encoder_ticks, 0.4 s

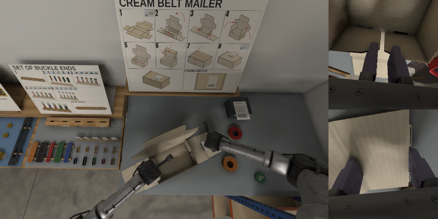R joints 15 45 -69 100 23 -74 45, 304 -289 24, 6 -21 -98, 26 -94 22, 73. L joints -4 19 -56 113 7 -95 -16, 207 48 84, 1 -1 -100, -96 -27 0, 19. Torso joints 584. Base. Head -8 69. Camera 216 -9 887, 36 -5 -93, -14 -99 0
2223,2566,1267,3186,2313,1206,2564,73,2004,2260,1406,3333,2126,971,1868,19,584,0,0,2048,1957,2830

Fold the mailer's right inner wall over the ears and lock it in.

2229,2480,1214,3165,2137,1003,2643,68,2002,2264,1408,3329,2126,976,1868,20,583,0,0,2048,1957,2830
